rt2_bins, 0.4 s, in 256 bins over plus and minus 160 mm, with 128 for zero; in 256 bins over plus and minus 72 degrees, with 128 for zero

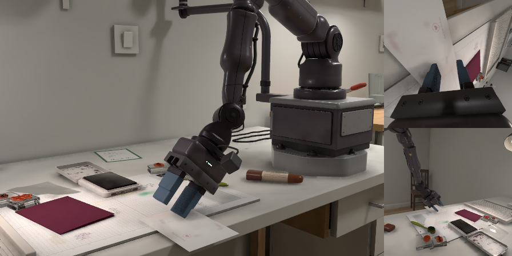R 520 74 774, 67 -5 -74, 74 -6 67, 36. Camera 915 629 1012, -61 -77 -16, -78 62 -1

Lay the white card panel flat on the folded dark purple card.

0 128 129 136 128 125 126 156
